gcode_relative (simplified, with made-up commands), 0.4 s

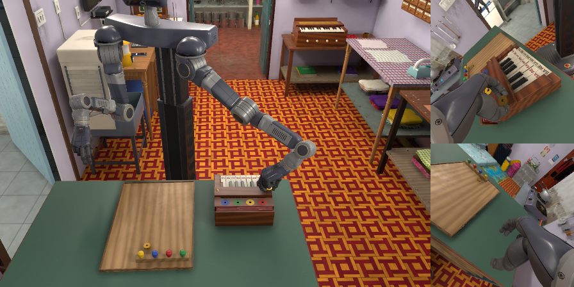R 440 -118 998, 0 0 -100, 86 50 0, 64, tips 15 7 125, 24 86 125, 6 86 125, -10 40 66, -22 39 59. L 265 638 937, -1 -2 -100, -38 93 -1, 19, tips 14 -30 124, 24 -63 125, 6 -64 125, -10 -43 56, -22 -42 51. Base. Camera 1338 856 1890, -76 -32 -56, -39 92 0

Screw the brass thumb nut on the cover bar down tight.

T1 G91 G1 X0.0 Y0.0 Z0.0 A0.0 B0.0 C0.0 S64.0
T2 G91 G1 X1.0 Y-0.3 Z0.4 A0.3 B0.3 C3.5 S22.7
T2 M100 (thumb) 1.2 10.8 2.1
T2 M100 (index) 0.8 -5.3 1.1
T2 M100 (middle) 0.0 -8.9 2.5
